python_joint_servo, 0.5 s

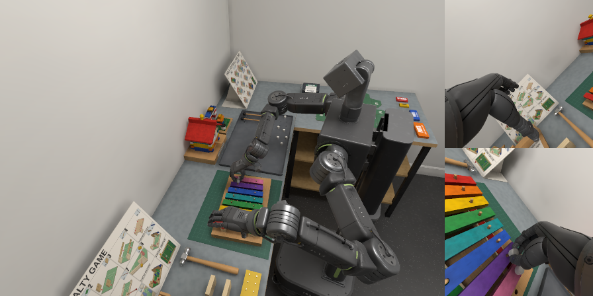R joints 83 4 -105 99 43 -67 82, 449 139 883, 0 0 -100, 89 47 0, 9, tips 12 28 105, 20 50 105, 5 47 105, -8 36 47, -18 35 43. L joints 105 128 -68 112 109 -69 -14, 280 552 1180, 35 0 -94, -94 0 -35, 81, tips 13 10 103, 18 -89 104, 3 -90 105, -11 -90 102, -24 -88 86. Torso joints 719. Base. Camera 65 919 1845, 38 -65 -66, -89 -45 -7
right.servo_j([1.451, 0.062, -1.828, 1.724, 0.749, -1.165, 1.429])
right.gripper.move(0.009)
right.move_thumb(0.012, 0.028, 0.105)
right.move_index(0.020, 0.050, 0.105)
right.move_middle(0.005, 0.047, 0.105)
right.move_ring(-0.008, 0.036, 0.047)
right.move_little(-0.018, 0.035, 0.043)
left.servo_j([1.829, 2.235, -1.190, 1.962, 1.902, -1.200, -0.252])
left.gripper.move(0.081)
left.move_thumb(0.013, 0.010, 0.103)
left.move_index(0.018, -0.089, 0.104)
left.move_middle(0.003, -0.090, 0.105)
left.move_ring(-0.011, -0.090, 0.102)
left.move_little(-0.024, -0.088, 0.086)
torso.move(0.719)
base.move(0.000, 0.000, 0.000)

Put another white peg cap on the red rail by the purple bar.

right.servo_j([1.443, 0.055, -1.835, 1.709, 0.746, -1.162, 1.424])
right.gripper.move(0.000)
right.move_thumb(0.013, 0.036, 0.102)
right.move_index(0.019, 0.047, 0.104)
right.move_middle(0.005, 0.043, 0.104)
right.move_ring(-0.008, 0.036, 0.048)
left.servo_j([1.830, 2.235, -1.191, 1.961, 1.903, -1.200, -0.253])
